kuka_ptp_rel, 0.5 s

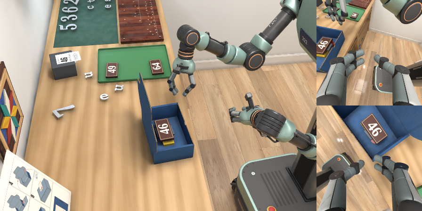R joints 37 -11 87 5 -113 42, 603 -107 969, 16 24 -96, 83 -55 0, 22, tips 0 -20 146, 12 19 147, -12 19 147. L joints 13 14 117 74 -105 44, 435 95 1017, 0 -82 -57, -99 -8 11, 22, tips 0 20 145, 12 -19 147, -12 -19 146. Torso joints 728. Base. Camera 934 955 1957, -16 -70 -69, -98 22 0

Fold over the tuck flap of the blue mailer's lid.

R: PTP_REL {A1 6.10, A2 14.69, A3 -1.81, A4 25.84, A5 3.07, A6 -3.14}
R: GRIP(22.0)
L: PTP_REL {A1 10.50, A2 0.45, A3 -10.82, A4 -6.57, A5 0.54, A6 -5.80}
L: GRIP(21.9)
SET_base({forward 0.0, left 0.3, turn_left 0.01})
